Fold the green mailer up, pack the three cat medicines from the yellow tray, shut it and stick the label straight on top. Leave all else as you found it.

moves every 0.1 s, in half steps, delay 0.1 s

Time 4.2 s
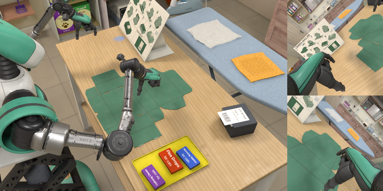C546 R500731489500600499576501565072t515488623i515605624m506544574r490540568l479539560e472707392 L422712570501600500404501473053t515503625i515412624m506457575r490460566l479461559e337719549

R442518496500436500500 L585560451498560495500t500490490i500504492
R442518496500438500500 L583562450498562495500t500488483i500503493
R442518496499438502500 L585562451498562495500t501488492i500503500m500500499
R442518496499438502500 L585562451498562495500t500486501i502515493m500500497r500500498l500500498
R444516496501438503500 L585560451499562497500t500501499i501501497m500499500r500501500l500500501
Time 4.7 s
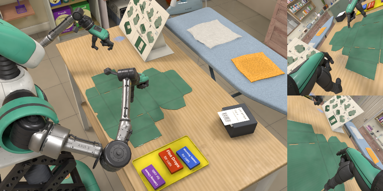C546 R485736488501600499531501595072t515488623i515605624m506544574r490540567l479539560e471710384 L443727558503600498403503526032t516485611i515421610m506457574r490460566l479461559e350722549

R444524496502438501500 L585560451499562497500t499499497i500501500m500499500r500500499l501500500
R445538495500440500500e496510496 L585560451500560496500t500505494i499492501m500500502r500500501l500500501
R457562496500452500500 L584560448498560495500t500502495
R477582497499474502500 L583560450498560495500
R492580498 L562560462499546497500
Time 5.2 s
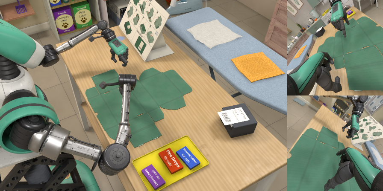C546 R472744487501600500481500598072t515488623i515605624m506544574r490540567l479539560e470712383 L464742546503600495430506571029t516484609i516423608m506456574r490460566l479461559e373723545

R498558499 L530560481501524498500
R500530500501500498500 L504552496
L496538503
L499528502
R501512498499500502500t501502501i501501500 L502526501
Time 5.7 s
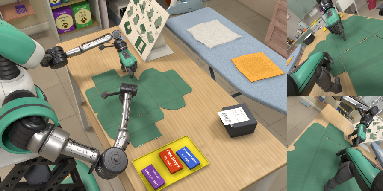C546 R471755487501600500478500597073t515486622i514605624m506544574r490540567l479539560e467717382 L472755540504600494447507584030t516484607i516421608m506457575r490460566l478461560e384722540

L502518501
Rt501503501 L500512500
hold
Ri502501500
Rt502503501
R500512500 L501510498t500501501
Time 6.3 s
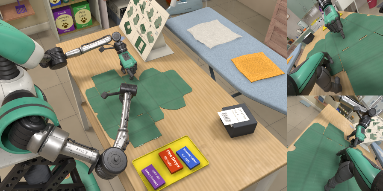C546 R471755487500600500478500597073t514487622i515605624m506544574r490540567l479539560e467717382 L472757541504600495446507584030t516484607i516421607m506457575r490460566l478461560e383723540

R500518500 L504508491
R500522500t502504502 L509504482t499502501
R501524498 L512504477
L512504481
L508506488
Rt502506502 L504504496t501499500
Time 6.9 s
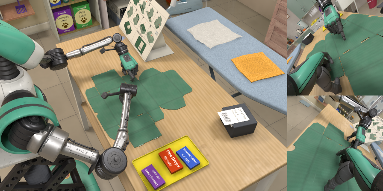C546 R471755487501600501478499597074t515486622i515605624m506544574r490540567l479539560e467717382 L474757537504600495446506584032t515486608i516421608m506457575r490460566l478461560e384724538

L504494496
Rt502507502 L506482496
Ri502502499 L507468495t502498499
R499524497t502508502 L509460491t501497498
L511456483t501496498
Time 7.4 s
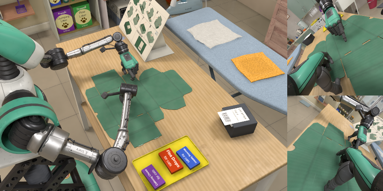C546 R471755487501600501478499597074t515485622i515605624m506544574r490540567l479539560e467717382 L474754537504600495446507584033t516487608i516421608m506457575r490460566l478461560e385723539

Rt502509503 L515454474
Rt502510503 L520456465t500496498
L525462459
Rt502511503i501504499 L529472452t500497498
L530484448
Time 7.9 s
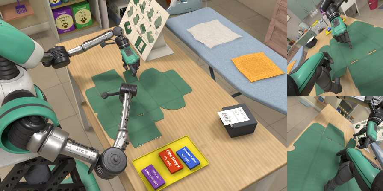C546 R471755487501600501478499597074t515486622i515604624m506544574r490540567l479539560e467717382 L477743531504600495446507584030t516484607i516421608m506457575r490460566l478461560e388720538

L531496446t500499499
Rt502511503 L531504446t500501500
L530512448t500502500
L529520452t500503501
Rt502511503 L526528457
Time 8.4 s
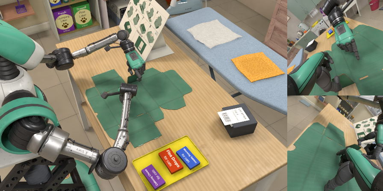C546 R471755487501600500478500597073t515487623i515607623m506544574r490540567l479539560e467717382 L484741518504600495446507584028t516482606i516421608m506457575r490460566l478461560e394720534

Ri501501500 L522534464t500503500
L514544476t500502500
Rt502511503 L508548488t500502500
L504548496t500502500
Rt502512503i501500500 L505542498
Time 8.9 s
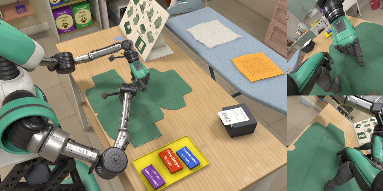C546 R471755487501600500478500597073t515487623i515607623m506544574r490540567l479539560e467717383 L488749509503600494446507584030t516484607i516421608m506457575r490460566l478461560e396723529

Rt502511503 L504528500
Rt502510503 L504514502
Rt502509502i501499500
L501502503
Rt502508502 L496478512
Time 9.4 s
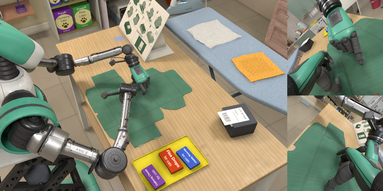C546 R471755487501600500478500597074t515487623i515607623m506544574r490540567l479539560e467717382 L489754509504600494446507584031t516485607i516421608m506457575r490460566l478461560e396724528

Rt502508502 L490450524
Rt502507502i502498501 L482430545
Ri501498501 L470430556t501500500
Rt501507501i501496501 L451436558t500499500
Rt501506501i501494502 L432446547
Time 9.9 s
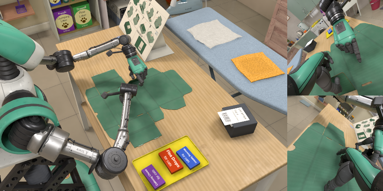C546 R471755487501600500478500597074t515486622i515607623m506544574r490540567l479539560e467717382 L485743516504600494446507584031t516485607i516421608m506457575r490460566l478461560e394721533

Ri501493502 L412478523
Ri501491503 L398506503
Ri501489503 L390524492
Ri501487504 L389526489
Ri501485504 L390526488
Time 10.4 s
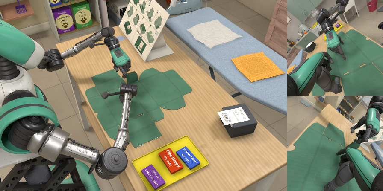C546 R471755487501600501478500597075t515485622i515606623m506544574r490540567l479539560e467717382 L462738521505600495446507584030t516484607i516421608m506457575r490460566l478461560e376727540

L392526488
R499524497 L391526490
L395534490
L421560492
L452580494
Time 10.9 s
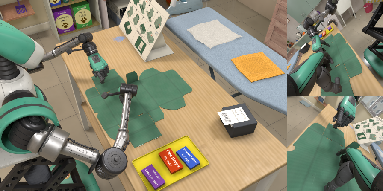C546 R471755488500600501477499597074t515485621i515605624m506544574r490540567l479539560e467717382 L435744518505600495446507584030t516484607i516421608m506457575r490460566l478461560e347731541

L479574498
L495550502e482512482
L501524503
hold
L502506501
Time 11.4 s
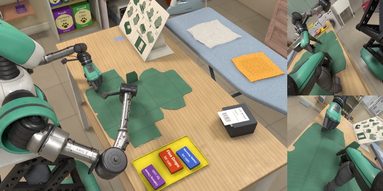C546 R471755488500600501477499597074t515485621i515604624m506544574r490540567l479539560e467717382 L428757518504600494446507584030t516484607i516421608m506457575r490460566l478461560e337733537

hold
Lt501501500
Ri502487503 L503506499
L507506490
Rt501507501 L511508479t501502500
L513508475
L513508478
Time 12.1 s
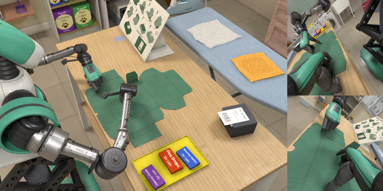C546 R471755488501600501478499597074t515485621i515604624m506544574r490540567l479539560e467717382 L429757516504600495446506584030t516484607i516421608m506457575r490460566l478461560e338734537

L510508485
Rt501507502
L503500495t500499500
Ri502488503 L505488494
L506474492
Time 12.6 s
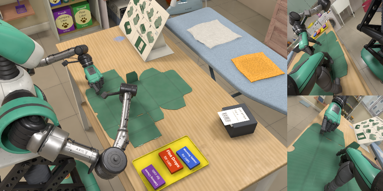C546 R471755488501600501478499597073t515485621i515603624m506544574r490540567l479539560e467717382 L430757514504600495446506584032t516486608i516421608m506457575r490460566l478461560e339734536

L507462490t500498499
L511456483t500497498
L514456476t500496498
L521456468
L525462459t500495498
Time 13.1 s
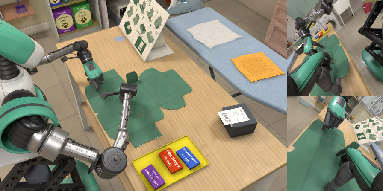C546 R471755488501600501478499597073t515486622i515603624m506544574r490540567l479539560e467717382 L431748511504600495446506584033t516487608i516421608m506457575r490460566l478461560e343733538

L529470450
L532480445t499495498
L533494443
Rt501506501 L532506445
L531514446t499502500
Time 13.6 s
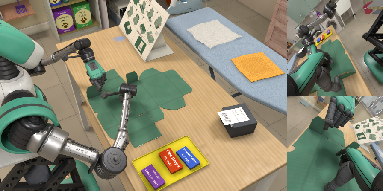C546 R471755488501600501478499598073t515486622i515603624m506544574r490540567l479539560e467717382 L437740500504600495446506584027t516481606i516421608m506457575r490460566l478461560e354734538

L529520450t500503501
L528528453t500504501
Rt501506501 L524534461t500504501
L518542473t500504501
Rt500507502 L511548483
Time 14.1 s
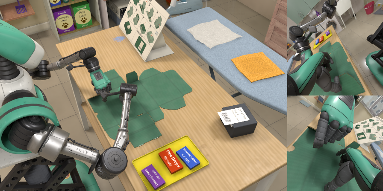C546 R471755488501600501478499597073t515486622i516604624m506544574r490540567l479539560e467717382 L443745488503600495446506584029t516483607i516421608m506457575r490460566l478461560e361738534

L506548492e484514483
L503542495
Rt500507502 L503528499
L502516501
hold
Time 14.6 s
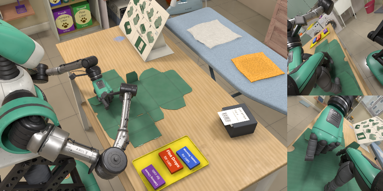C546 R471755488500600501478499598073t515486622i515603624m506544574r490540567l479539560e467717382 L444754486504600494446507584031t516485607i516421608m506457575r490460566l478461560e358740530

Rt501506501 L504510502
L500488509t501501500
L495460520
L485436539
L475428555
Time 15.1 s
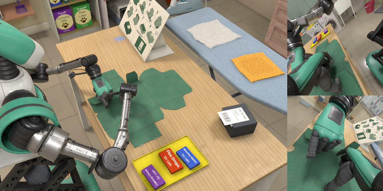C546 R471755488500600501478499597073t515486622i516603624m506544574r490540567l479539560e467717382 L444751487504600494446507584031t516485607i516421608m506457575r490460566l478461560e359739532

Rt500506501 L476432571t500499500
L484440581
L494470593e488478523
Rt500507502 L501500601e483484516
L504522605e481488515
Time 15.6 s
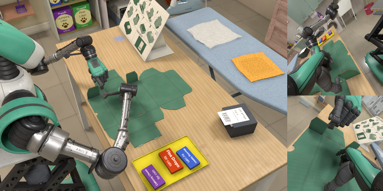C546 R471755488500600501478499597073t515486622i516604624m506544574r490540567l479539560e467717382 L439737505504600494446507584030t516484607i516421608m506457575r490460566l478461560e356733540

Ri501488503 L504526605500500500500
L504526605
Rt500506501 L504524605
L504528605
Rt500506501 L504534600
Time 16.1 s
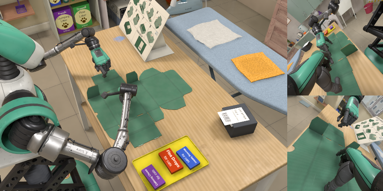C546 R471755488500600501478499597073t515486622i515603624m506544574r490540567l479539560e467717382 L439742531504600494446508584030t516484607i516421608m506457575r490460566l478461560e353729543

Rt500506501 L504554573
Rt500507502 L503574544
L501572516
L502552505
L503526499
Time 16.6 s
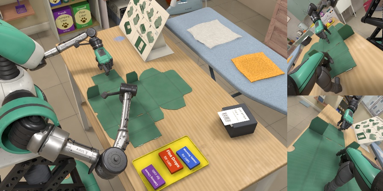C546 R471755488500600501478499597073t515486622i515603624m506544574r490540567l479539560e467717382 L440755546504600494446508584030t516484607i516421608m506457575r490460566l478461560e353729544

Rt501506501
Rt501506501 L503510499
Lt500501500
Ri502488503
hold
L506508492t499502501
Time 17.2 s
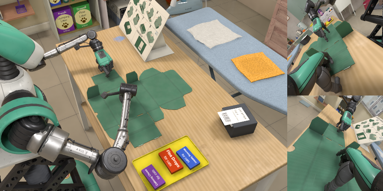C546 R471755488501600501478499597072t515486622i515603624m506544574r490540567l479539560e467717383 L440757546504600495446507584030t516484607i516421608m506457575r490460566l478461560e352729544

L511504483
L516504477
Ri502488503 L516504477
hold
Rt501506501i502488503 L506504492
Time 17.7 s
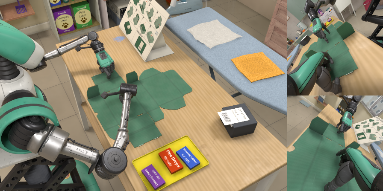C546 R471755488501600501478499597072t515486622i515603624m506544574r490540567l479539560e467717382 L442757543504600495446506584032t515486608i516421608m506457575r490460566l478461560e354730543

L505496494
L505484494t501499499
Ri502488503 L507470490t501498499
L509462487t501497498
L513458479t501496498
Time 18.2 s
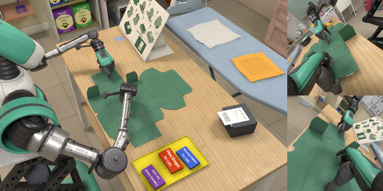C546 R471755488500600501478499597073t515486621i516603624m506544574r490540567l479539560e467717382 L442753542504600495446507584033t515487608i516421608m506457575r490460566l478461560e354729543

L517456470
L521458462t501495498
L526464453
L528476449t501495498
L529488447
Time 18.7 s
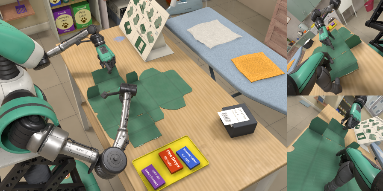C546 R471755488501600501478499597072t515487621i515602625m506544574r490540567l479539560e467717382 L445742536505600495446506584031t516485607i516421608m506457575r490460566l478461560e359727544

L528500449t501497499
L526510453
L512528481492500498500t501501500
L492546516486500493500t501503501
L487562527482500491500t500506502
